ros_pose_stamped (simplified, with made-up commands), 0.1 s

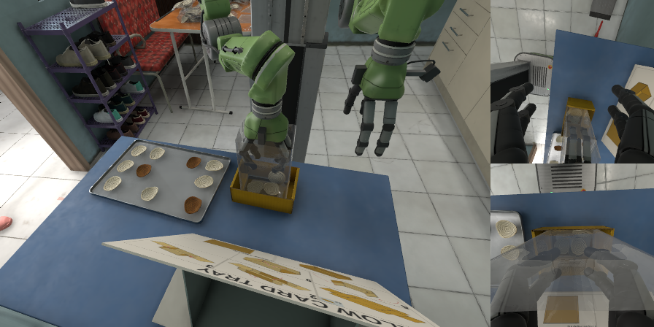R 404 29 116, 0 0 -100, 1 100 0, 35, tips 19 -25 147, 18 26 146, -18 27 147, -18 -26 147. L 356 227 216, 0 0 -100, 99 15 0, 120, tips 19 68 146, 18 -68 147, -18 -68 147, -18 68 146. Base. Camera 814 107 555, -65 -21 -73, -26 97 -5
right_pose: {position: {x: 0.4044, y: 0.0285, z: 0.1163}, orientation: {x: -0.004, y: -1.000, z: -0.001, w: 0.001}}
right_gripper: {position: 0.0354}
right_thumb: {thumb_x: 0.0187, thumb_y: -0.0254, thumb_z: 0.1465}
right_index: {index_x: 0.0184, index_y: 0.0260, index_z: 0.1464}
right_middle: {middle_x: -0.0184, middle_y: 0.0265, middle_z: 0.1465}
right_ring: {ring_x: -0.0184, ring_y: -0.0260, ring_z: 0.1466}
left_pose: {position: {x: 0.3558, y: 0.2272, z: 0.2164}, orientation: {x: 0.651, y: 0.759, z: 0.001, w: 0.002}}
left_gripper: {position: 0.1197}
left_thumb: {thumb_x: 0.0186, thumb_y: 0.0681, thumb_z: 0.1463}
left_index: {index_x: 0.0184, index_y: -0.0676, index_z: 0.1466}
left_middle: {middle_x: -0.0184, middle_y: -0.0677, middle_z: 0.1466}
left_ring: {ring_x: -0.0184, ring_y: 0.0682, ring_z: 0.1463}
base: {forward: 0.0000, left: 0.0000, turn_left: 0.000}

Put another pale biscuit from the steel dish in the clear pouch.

right_pose: {position: {x: 0.4043, y: 0.0292, z: 0.1190}, orientation: {x: -0.004, y: -1.000, z: -0.001, w: 0.002}}
right_gripper: {position: 0.0000}
right_thumb: {thumb_x: 0.0187, thumb_y: -0.0041, thumb_z: 0.1384}
right_index: {index_x: 0.0184, index_y: -0.0051, index_z: 0.1333}
right_middle: {middle_x: -0.0184, middle_y: -0.0051, middle_z: 0.1334}
right_ring: {ring_x: -0.0184, ring_y: 0.0052, ring_z: 0.1335}
left_pose: {position: {x: 0.3560, y: 0.2271, z: 0.2164}, orientation: {x: 0.651, y: 0.759, z: 0.001, w: 0.002}}
left_gripper: {position: 0.1202}
left_thumb: {thumb_x: 0.0187, thumb_y: 0.0681, thumb_z: 0.1463}
left_index: {index_x: 0.0184, index_y: -0.0672, index_z: 0.1470}
left_middle: {middle_x: -0.0184, middle_y: -0.0684, middle_z: 0.1464}
left_ring: {ring_x: -0.0184, ring_y: 0.0676, ring_z: 0.1461}
base: {forward: 0.0000, left: -0.0002, turn_left: 0.000}
